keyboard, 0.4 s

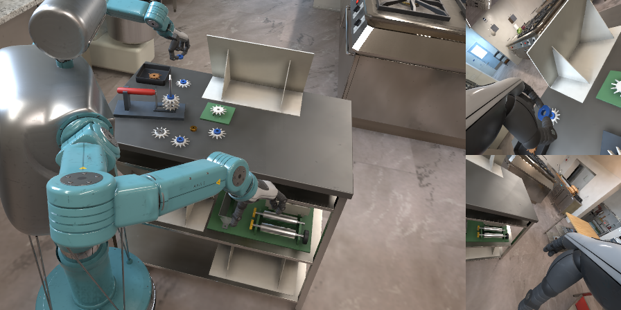R 117 707 601, 0 100 0, 88 0 47, 96, tips 15 -12 123, 21 106 124, 4 106 125. L -146 719 1379, 0 100 0, -54 0 -84, 12, tips 17 -28 106, 17 -64 108, 6 -45 63. Base. Camera 904, 6 66 75, 100 -9 0

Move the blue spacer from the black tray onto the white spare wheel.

L> d77 f21 s56 q7 x12
